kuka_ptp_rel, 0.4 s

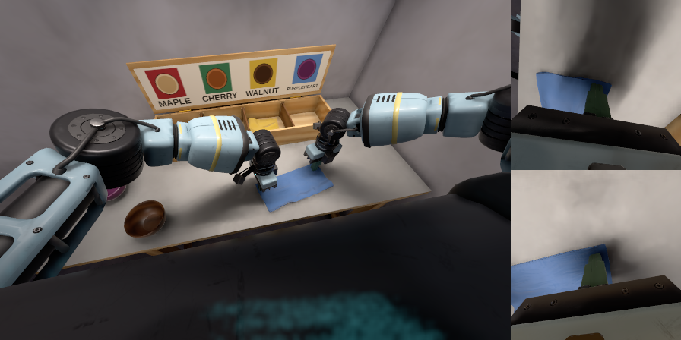R joints 112 50 -122 97 -92 60 37, 477 -314 15, -1 0 -100, 17 -98 0, 0. L joints 105 -8 -115 75 93 -65 3, 432 -95 15, 0 0 -100, 98 18 0, 0. Torso joints 463. Base. Head -12 55. Camera 147 -14 550, 56 -11 -82, -20 -98 0

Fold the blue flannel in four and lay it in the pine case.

R: PTP_REL {A1 1.20, A2 0.46, A3 0.24, A4 1.34, A5 -0.03, A6 1.29, A7 0.63}
R: GRIP(15.0)
L: PTP_REL {A1 1.39, A2 1.09, A3 0.96, A4 2.02, A5 0.34, A6 -0.90, A7 0.56}
